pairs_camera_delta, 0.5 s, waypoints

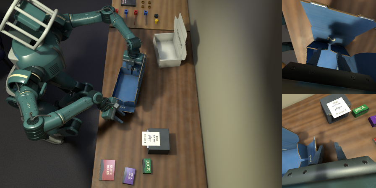R -103 126 1410, 56 53 63, -20 83 -52, 36. L -54 -156 1613, -9 55 83, 98 21 -4, 50. Base. Camera 1374, 6 -52 -85

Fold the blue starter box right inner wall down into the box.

R: position x=+18 y=-65 z=+14 rotation rx=+6.1 ry=-2.6 rz=-3.2 grip=+19 | L: position x=+2 y=+8 z=+16 rotation rx=+0.6 ry=-1.1 rz=+0.5 grip=+1 | base forward=+0 left=+0 turn_left=+0.0
